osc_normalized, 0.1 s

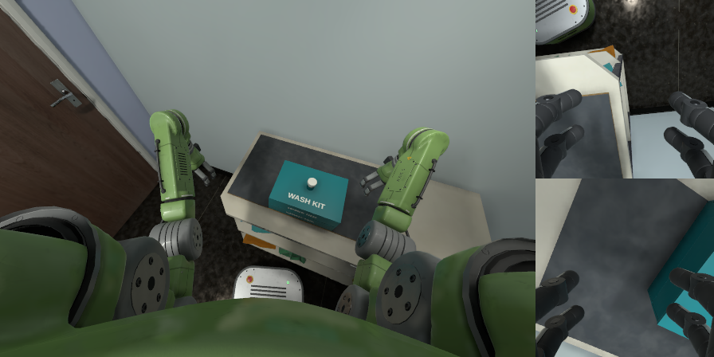R 466 -400 196, 0 0 -100, -22 98 0, 80, tips 19 -48 147, 18 48 147, -18 48 147, -18 -48 147. L 464 297 220, 0 -1 -100, 44 90 -1, 77, tips 19 47 146, 18 -46 147, -18 -47 147, -18 47 147. Base. Camera 102 4 814, 52 4 -85, 7 -100 0

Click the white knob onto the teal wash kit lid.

done
